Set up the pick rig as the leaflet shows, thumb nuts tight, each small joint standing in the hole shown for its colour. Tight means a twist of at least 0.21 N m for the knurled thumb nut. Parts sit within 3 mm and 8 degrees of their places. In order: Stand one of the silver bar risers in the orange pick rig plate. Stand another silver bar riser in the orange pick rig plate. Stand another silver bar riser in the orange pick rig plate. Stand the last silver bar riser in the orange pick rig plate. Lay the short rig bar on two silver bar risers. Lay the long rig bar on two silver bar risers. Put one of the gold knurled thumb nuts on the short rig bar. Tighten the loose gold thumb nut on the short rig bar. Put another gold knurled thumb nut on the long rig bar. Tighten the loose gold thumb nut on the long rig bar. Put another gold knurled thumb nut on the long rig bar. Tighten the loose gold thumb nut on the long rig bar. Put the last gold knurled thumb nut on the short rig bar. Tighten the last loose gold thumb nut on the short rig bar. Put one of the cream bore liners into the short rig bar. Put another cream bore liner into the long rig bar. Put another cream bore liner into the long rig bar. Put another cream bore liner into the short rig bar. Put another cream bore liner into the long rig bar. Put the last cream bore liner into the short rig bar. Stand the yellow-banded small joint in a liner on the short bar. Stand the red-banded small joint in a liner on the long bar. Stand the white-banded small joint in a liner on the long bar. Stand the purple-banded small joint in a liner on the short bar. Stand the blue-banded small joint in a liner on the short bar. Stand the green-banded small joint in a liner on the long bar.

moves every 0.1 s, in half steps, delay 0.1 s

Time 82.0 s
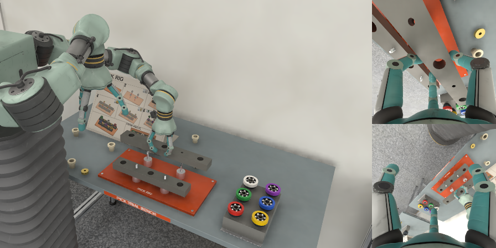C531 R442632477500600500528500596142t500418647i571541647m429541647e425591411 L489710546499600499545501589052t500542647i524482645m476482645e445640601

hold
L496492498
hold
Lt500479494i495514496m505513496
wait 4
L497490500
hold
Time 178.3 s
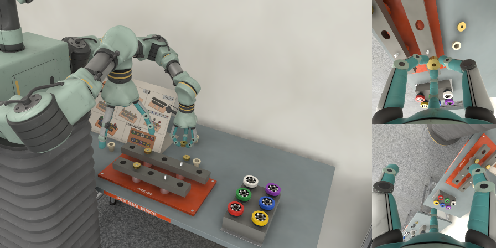C531 R463632457500600500545500589142t500418647i571541647m429541647e435591395 L508703542500600500506500600024t500520646i518490645m483490646e475627602

L491534481500478500500
hold
hold
hold
L497496500
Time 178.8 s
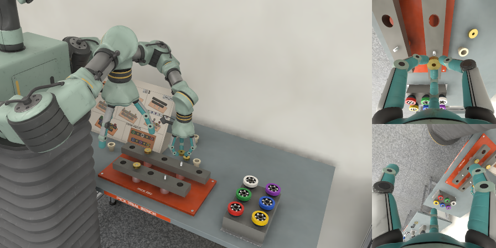C531 R463632457500600500545500589142t500418647i571541647m429541647e435591395 L508708540500600500496500600024t500520646i518490645m483491646e476630600

hold
hold
hold
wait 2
L499506499500486500500
L501516499500474500500
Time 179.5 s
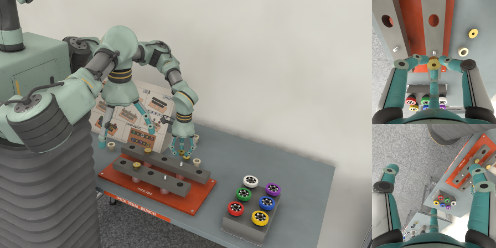C531 R463632457500600500545500589142t500418647i571541647m429541647e435591395 L508708540500600500496500600024t500520646i518490645m483491646e476630600

L501528499500466500500
L501532499499470499500
L500530500499478499500
L499524501
L497520500
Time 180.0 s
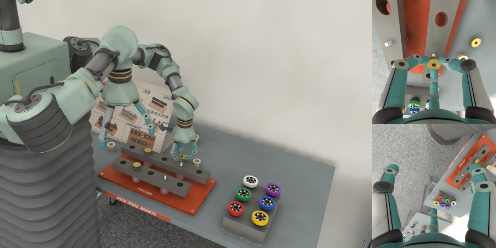C531 R463632457500600500545500589142t500418647i571541647m429541647e435591395 L509715540500600500475500597024t500520646i518490645m483491646e476634599

L497520500
L497520497
L496518498e506504492
L496512498
hold
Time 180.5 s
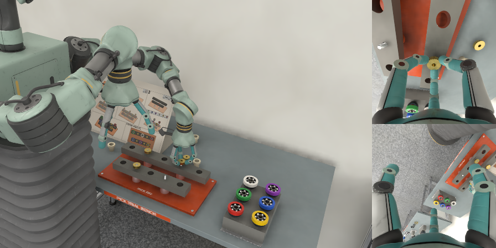C531 R463632457500600500545500589142t500418647i571541647m429541647e435591395 L509720540500600500475500597024t500520646i518490645m483491646e477635598

hold
hold
L497498500500548500500t500489495i487509493m514508493
L497498500500598500500m515508492
L497498500500640500500i486510492
L497498500501650499500
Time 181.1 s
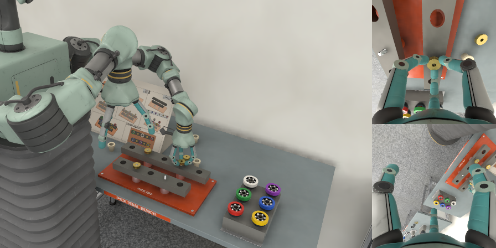C531 R463632457500600500545500589142t500418647i571541647m429541647e435591395 L508720540500600500497500600024t500520646i517490645m482491646e477634598

L497498500501650499500t500489495
L497498500500650500500
L497498500500650500500e512480492
L497498500500650500500
L497498500500652500500
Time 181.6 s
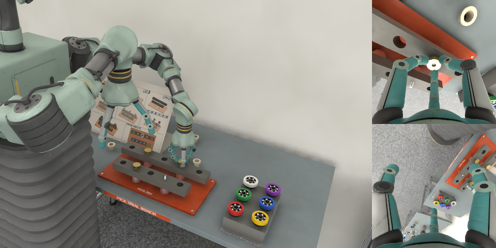C531 R463632457500600500545500589142t500418647i571541647m429541647e435591395 L508720540500600499593500536023t500520645i517490645m483491645e479630597

L497498500500652500500
L497498500500650500500
L497498500500650500500
L497498500500650500500
L497496500500650500500e512482489
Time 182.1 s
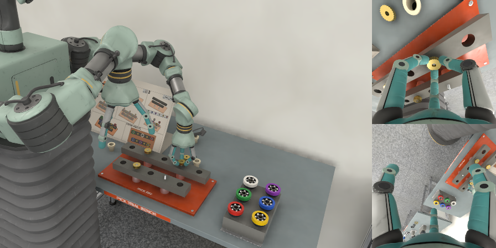C531 R463632457500600500545500589142t500418647i571541647m429541647e435591395 L508720540499600500573500432023t500520645i517490645m482491645e480628596

L497498500499650499500
L497496500499652499500t500488495i487510493m516507493
L497498500500652500500
L499496499501652499500
L499498499501650499500e513482485
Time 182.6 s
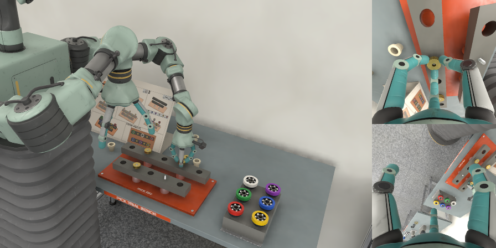C531 R463632457500600500545500589142t500418647i571541647m429541647e435591395 L508720540499600500480500402023t500520646i518491645m483491646e482625595

L499498499500650500500
L499498499500650500500
L499498499500650500500t500491496i490508494m511505494
L497498500500650500500t500497499i496503499m504502499
L496498498500634500500t500501500i501500500m499500500e512484484
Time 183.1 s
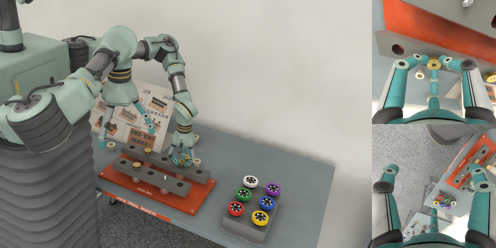C531 R463632457500600500545500589142t500418647i571541647m429541647e435591395 L508720540500600500401500486024t500520646i518491645m483491646e484620593

L496498498500552500500t500502500i502499500m498499500
L496498498500456500500t500503500i503499500m497498500
L497498500500380500500t500504500i504498500m497497500
L497496500500354500500i502499500
L497496500500348500500i502499500m497498500
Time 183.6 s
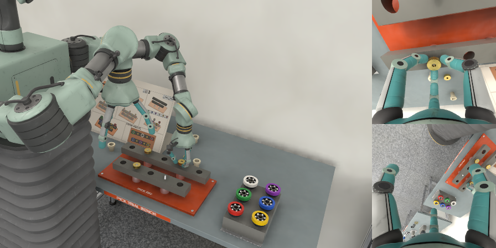C531 R463632457500600500545500589142t500418647i571541647m429541647e435591395 L508720540500600500400500497031t500524646i521489646m480489646e484620592

L497496500500350500500t500502500i501498500e496514504
L497496500500350500500m498499500
L497496500500350500500i501498501
L497496500500350500500t500501501i501499501m499499501
L497498500501350499500i501499501
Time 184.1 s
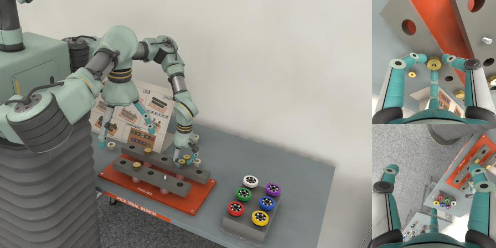C531 R463632457500600500545500589142t500418647i571541647m429541647e435591395 L508720540499600500470500405038t500527646i523487646m476487646e482625595

L499498499501350499500
L496498498501350499500
L496496498500348500500e496512504
L496496498500350500500
L497496500500350500500
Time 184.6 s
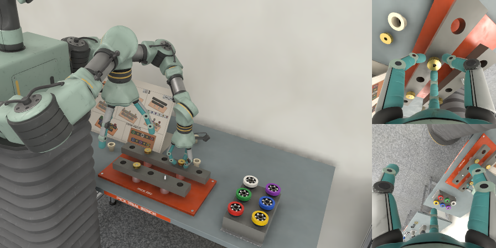C531 R463632457500600500545500589142t500418647i571541647m429541647e435591395 L508720540500600500565500424039t500528647i524486647m476486647e480628596

L497496500500350500500
L497496500501348499500
L497498500501348499500
L496498498500350500500e497512500
L497498497500350500500t500499500i499501500m501501500
